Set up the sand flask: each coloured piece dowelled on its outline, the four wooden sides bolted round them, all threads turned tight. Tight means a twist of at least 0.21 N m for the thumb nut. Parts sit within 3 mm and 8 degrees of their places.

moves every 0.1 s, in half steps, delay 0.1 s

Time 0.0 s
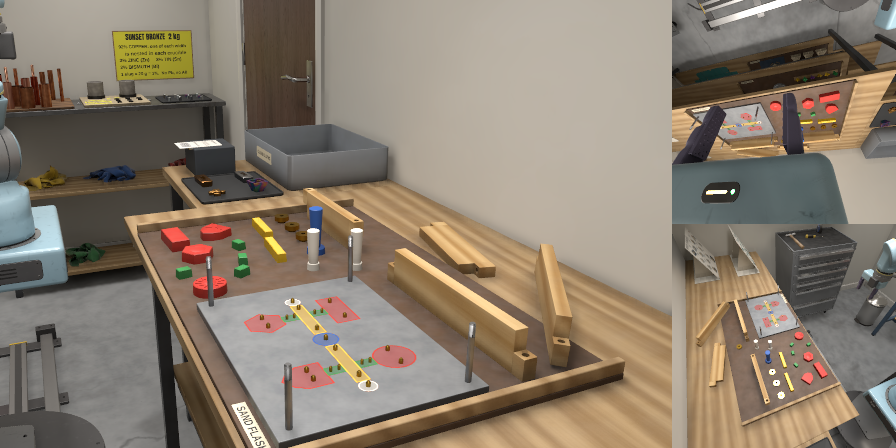C519 R375540480499600500459500591072e338476552

hold
B500498500
B500493500
B500486500
B500479500
B500473500
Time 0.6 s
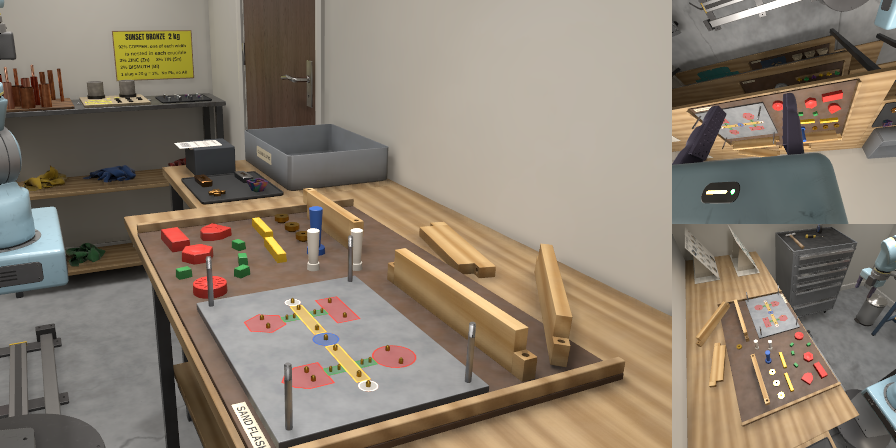C519 R377540476499600500459500591072e339476549

B500467500
B500461500
B500456500
B500451500
B500445500
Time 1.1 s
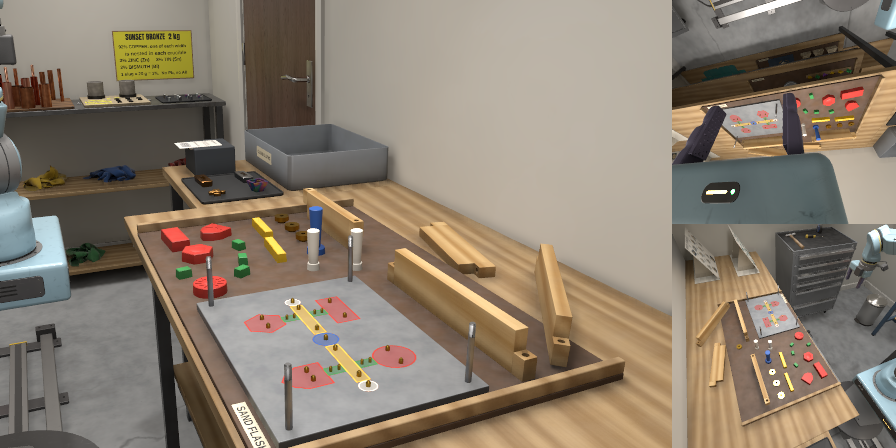C519 R385540457499600500459500591072e347476532

B500442500
B500439499
B500436499
B500434500
B500432500
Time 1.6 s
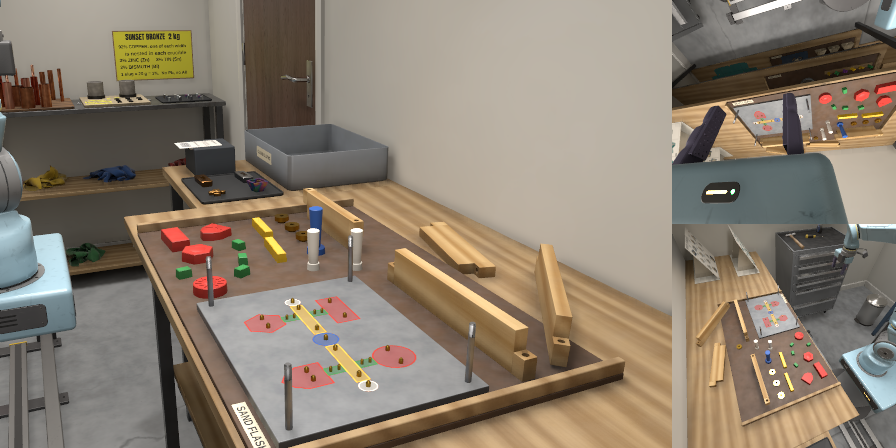C519 R399540426499600500459500591072e360476502

B500430500
B500430500
B500431500
B500432500
B500435500
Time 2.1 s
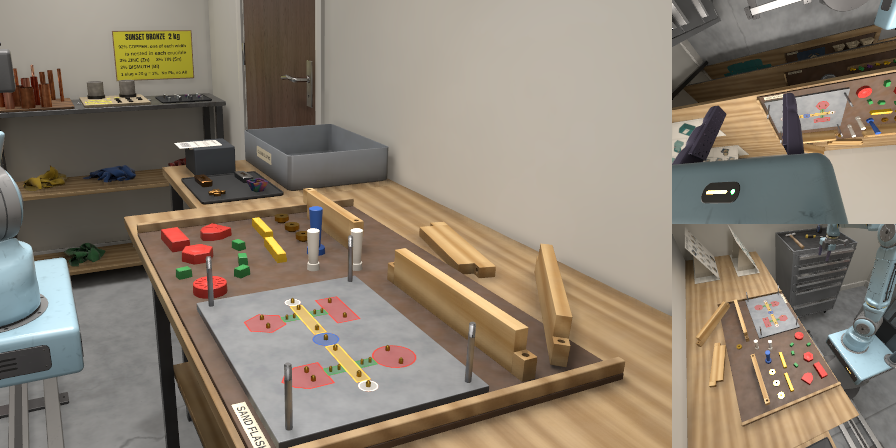C519 R415540391499600500459500591072e376476467

B500437500
B500440500
B500443500
B500448499
B500452499
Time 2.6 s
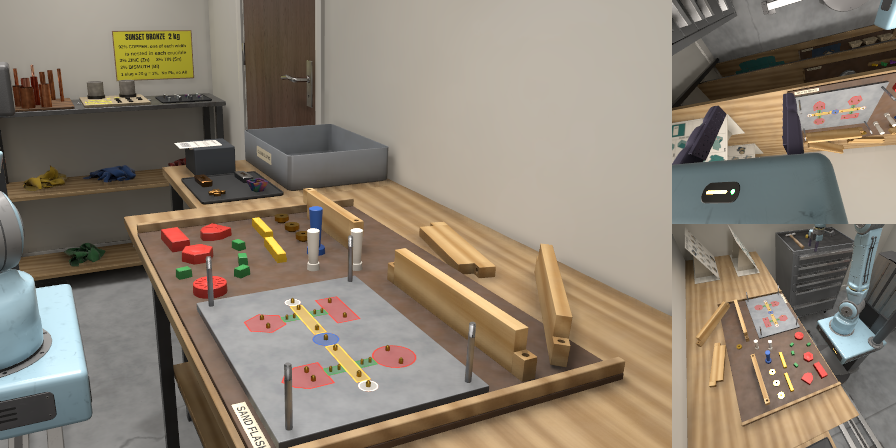C519 R429540361499600500459500591072e390476436

B500458500
B500464500
B500469500
B500476500
B500483500
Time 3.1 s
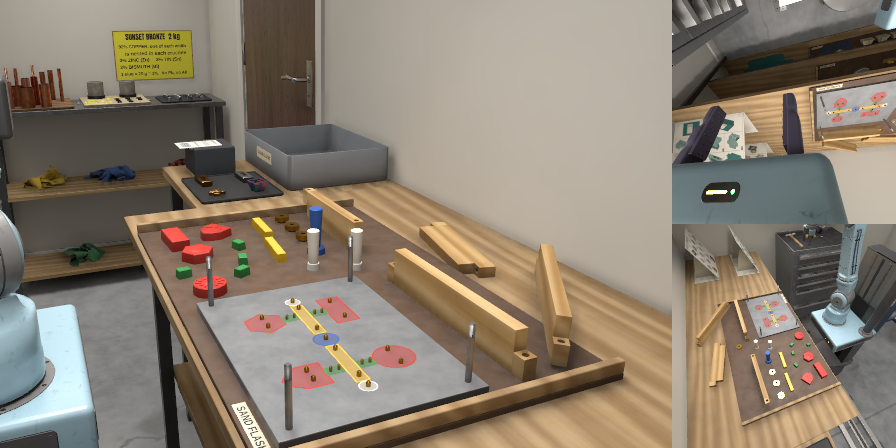C519 R437540342499600500459500591072e399476415

B500489500
hold
hold
hold
hold
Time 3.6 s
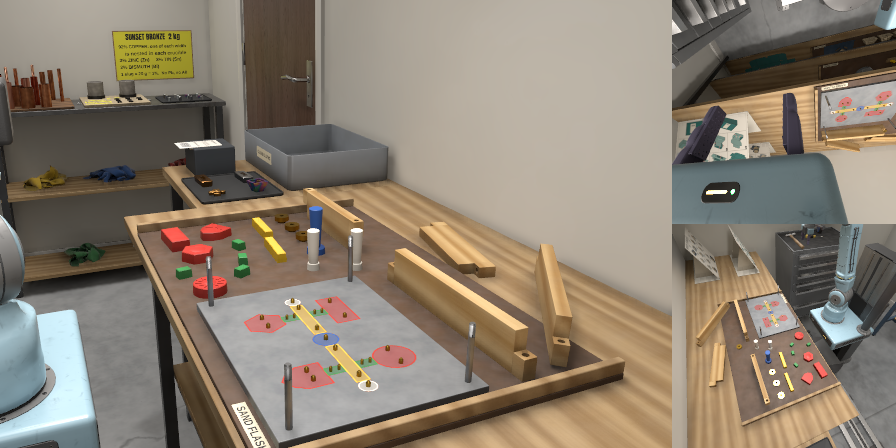C519 R438540339499600500459500591072e401476411

hold
R499508522500496500488
R500518547500492500500
R501526574500486500500
R499534590500480500500
